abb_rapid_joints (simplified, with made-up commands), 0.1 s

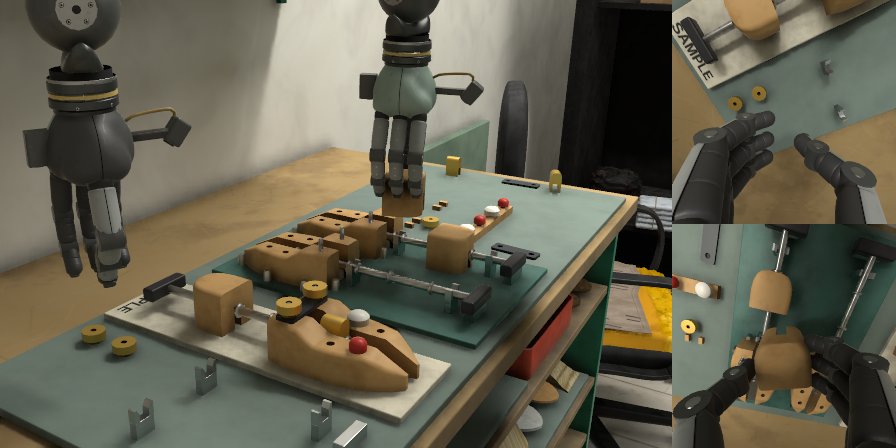R joints 106 17 -112 104 -70 10 67, 489 -52 1040, 1 -1 -100, -32 95 -1, 52, tips 0 -36 145, 23 29 146, 0 34 146, -23 33 146. L joints 105 44 -118 81 -74 13 98, 596 351 1038, 0 0 -100, -88 47 0, 20, tips 0 19 145, 23 -18 147, 0 -18 147, -23 -18 147. Torso joints 846. Base. Camera 52 790 1320, 51 -79 -34, -84 -54 1
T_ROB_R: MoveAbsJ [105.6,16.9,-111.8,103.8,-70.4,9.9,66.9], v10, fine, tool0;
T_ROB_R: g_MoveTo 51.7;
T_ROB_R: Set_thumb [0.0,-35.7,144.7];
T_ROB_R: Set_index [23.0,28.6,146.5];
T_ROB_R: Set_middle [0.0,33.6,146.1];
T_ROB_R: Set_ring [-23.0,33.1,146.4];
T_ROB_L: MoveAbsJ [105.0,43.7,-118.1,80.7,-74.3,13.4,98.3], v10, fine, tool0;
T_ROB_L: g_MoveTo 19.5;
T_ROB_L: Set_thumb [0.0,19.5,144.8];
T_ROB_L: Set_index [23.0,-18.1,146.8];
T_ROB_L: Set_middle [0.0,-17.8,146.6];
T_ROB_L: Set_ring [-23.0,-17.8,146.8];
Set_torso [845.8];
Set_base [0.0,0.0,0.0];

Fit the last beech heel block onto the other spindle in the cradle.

T_ROB_R: MoveAbsJ [105.2,10.3,-110.7,105.0,-69.1,9.8,85.4], v400, fine, tool0;
T_ROB_R: g_MoveTo 36.9;
T_ROB_R: Set_thumb [0.0,-25.4,142.9];
T_ROB_R: Set_index [23.0,23.0,145.5];
T_ROB_R: Set_middle [0.0,27.9,145.2];
T_ROB_R: Set_ring [-23.0,27.3,145.5];
T_ROB_L: MoveAbsJ [105.1,43.7,-118.1,80.7,-74.4,13.4,98.3], v10, fine, tool0;
T_ROB_L: g_MoveTo 19.4;
T_ROB_L: Set_thumb [0.0,19.2,145.1];
T_ROB_L: Set_index [23.0,-18.2,146.8];
T_ROB_L: Set_middle [0.0,-17.3,146.9];
T_ROB_L: Set_ring [-23.0,-17.9,146.8];
Set_torso [844.9];
